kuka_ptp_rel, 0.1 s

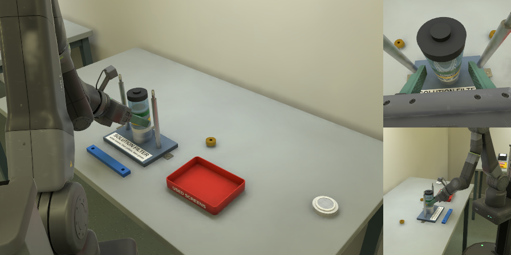R joints 6 34 124 -113 38 -27, 508 -147 96, 46 -61 -65, -80 -60 0, 76. Torso joints 457. Camera -444 -193 668, 83 -10 -55, -14 -99 -4

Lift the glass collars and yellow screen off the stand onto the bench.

PTP_REL {A1 0.87, A2 0.80, A3 -0.45, A4 -1.41, A5 -0.13, A6 0.75}
